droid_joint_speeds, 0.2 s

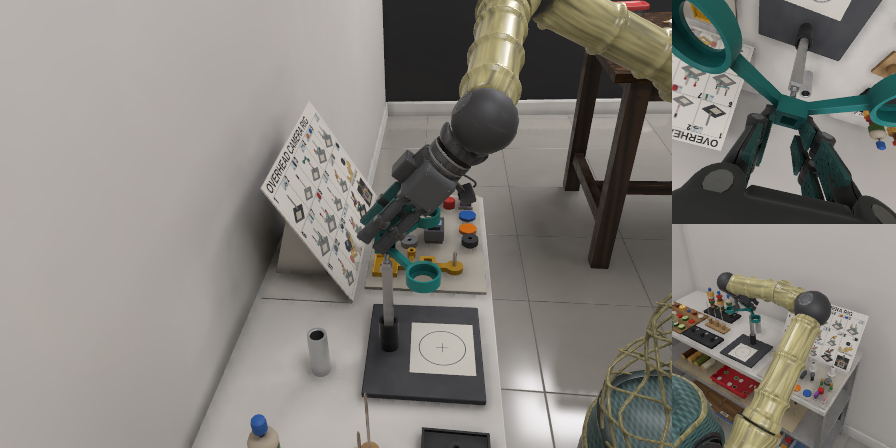R joints 120 1 76 89 80 76 -90, 781 264 1045, 64 -1 -77, 0 100 0, 31. Torso joints 493. Camera 706 971 1529, 16 -82 -55, -99 -14 -8

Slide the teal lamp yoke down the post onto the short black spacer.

[-0.06, -0.01, -0.06, 0.05, -0.07, -0.05, 0.09, 0.80, 0.000]
